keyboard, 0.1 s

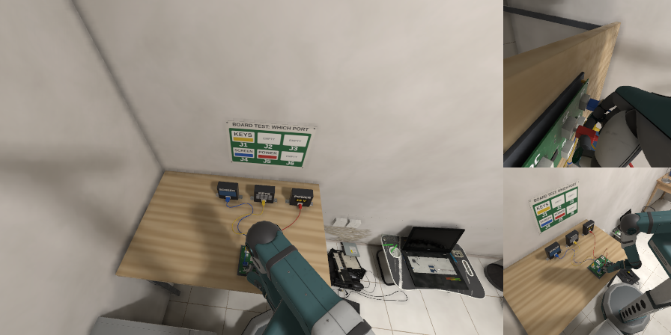R 29 981 253, 14 51 85, -99 2 16, 2, tips 17 34 106, 19 57 109, 6 45 63. Base. Head 38 51. Camera 1028, 0 77 63, 100 0 0

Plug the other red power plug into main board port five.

> x2
